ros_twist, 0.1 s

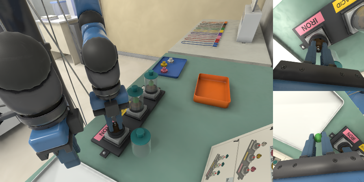R 356 -284 111, 0 1 -100, -66 75 0, 20. L 375 -141 67, 0 0 -100, 77 64 0, 17. Base. Camera 574 -387 403, -35 74 -58, 92 39 -7

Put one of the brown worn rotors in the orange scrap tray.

right_twist: {linear: {x: 0.000, y: 0.000, z: 0.000}, angular: {x: 0.00, y: 0.00, z: 0.00}}
right_gripper: {position: 0.000}
left_twist: {linear: {x: 0.000, y: 0.000, z: 0.060}, angular: {x: 0.00, y: 0.00, z: 0.00}}
left_gripper: {position: 0.000}
cmd_vel: {linear: {x: 0.000, y: 0.000}, angular: {z: 0.00}}
